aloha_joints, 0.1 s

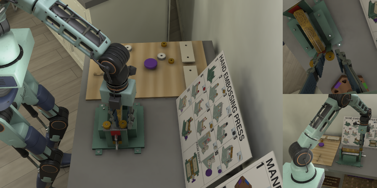R joints 45 39 17 85 -12 57 -103, 494 -314 156, 0 0 -100, 97 -23 0, 36. Torso joints 418. Base. Camera 575 -966 1046, -1 65 -76, 100 -2 -3
[0.789, 0.673, 0.289, 1.491, -0.213, 1.004, -1.789, 0.26, 0.418, 0.000, 0.000, 0.000]

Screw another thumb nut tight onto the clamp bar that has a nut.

[0.869, 0.691, 0.408, 1.491, -0.300, 1.017, -2.245, 0.26, 0.418, 0.000, 0.000, 0.000]
